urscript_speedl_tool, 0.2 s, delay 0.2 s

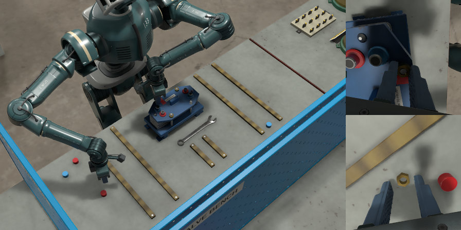R -285 1517 842, 0 100 0, 29 0 -96, 31. L -73 1411 1159, 0 100 0, -33 0 94, 17. Base. Camera 2364, 0 80 61, 100 0 0

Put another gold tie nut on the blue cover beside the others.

speedl(in_tool([0.000, 0.000, 0.000, 0.00, 0.00, 0.00]), a=5) # right
rq_move(182) # right
speedl(in_tool([0.000, 0.000, -0.002, 0.00, 0.00, 1.98]), a=5) # left
rq_move(255) # left
set_base([0.000, 0.000, 0.00])
